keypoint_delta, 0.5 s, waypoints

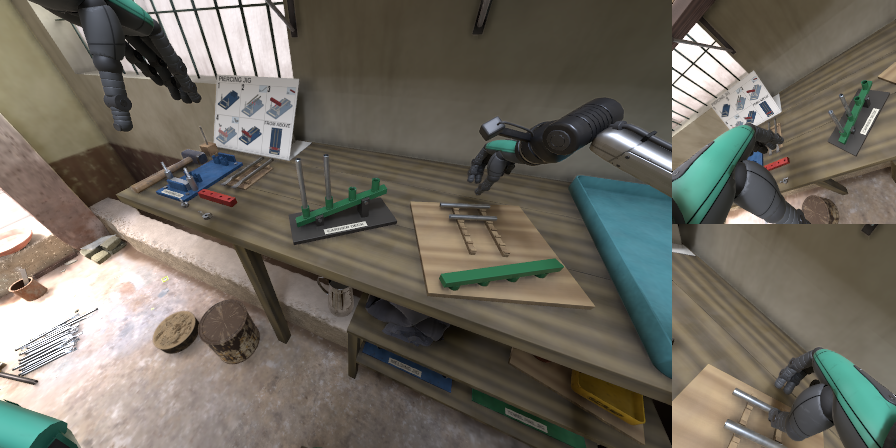R 316 300 465, -9 98 17, 16 -15 98, 25, tips 15 27 125, 24 67 126, 6 67 125, -10 41 65, -21 39 59. L -230 78 330, 0 100 0, -20 0 -98, 96, tips 15 12 123, 21 -106 124, 4 -106 125, -13 -107 122, -28 -104 102. Base. Camera 1259, -2 66 75, 100 4 0

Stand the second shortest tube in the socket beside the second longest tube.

R500554523527501488523503489t500500500i500500500r500500499l500500500 L500500500 B500500500
